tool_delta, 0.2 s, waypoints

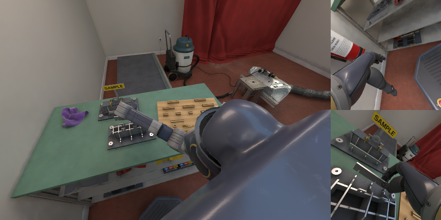R -236 628 514, -1 100 9, -16 -9 98, 0, tips 15 41 124, 24 54 125, 8 54 125, -10 42 56, -22 42 51. L -234 989 -228, 0 100 0, 70 0 -71, 96, tips 15 12 123, 21 -106 124, 4 -106 125, -13 -107 122, -28 -104 102. Base. Head -45 48. Camera 1605, 0 74 67, 100 0 0

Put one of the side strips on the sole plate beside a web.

R501498521500501500500t504524489i497489496m497487493r500501500l501499501 L500500500
